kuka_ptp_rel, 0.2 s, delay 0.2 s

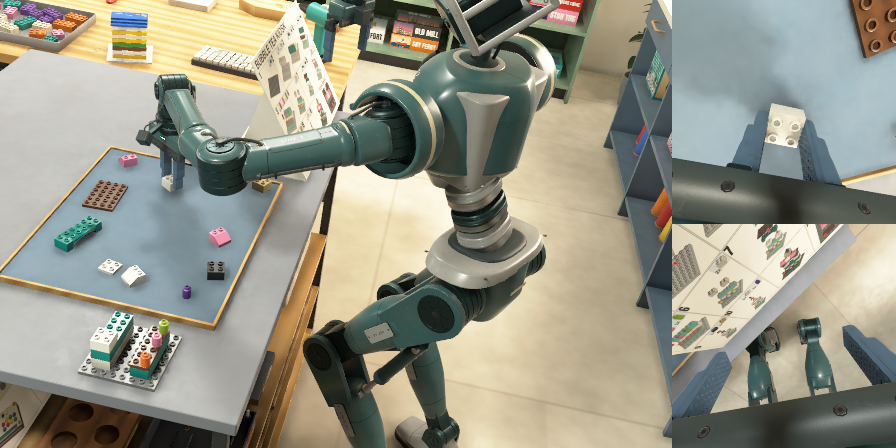R joints 115 26 -91 98 -66 97 -106, 411 -67 248, 0 0 -100, 0 -100 0, 110. L joints 70 64 -72 92 -98 91 -67, 469 386 35, -1 0 -100, 100 -6 -1, 30. Torso joints 316. Base. Camera -687 1328 979, 49 -66 -57, -74 -66 13

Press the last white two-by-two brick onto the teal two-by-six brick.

R: PTP_REL {A1 -0.05, A2 0.09, A3 -0.02, A4 -0.02, A5 -0.03, A6 -0.01, A7 -0.11}
L: PTP_REL {A1 -0.51, A2 7.08, A3 1.22, A4 3.01, A5 1.97, A6 0.33, A7 -0.52}
L: GRIP(18.9)
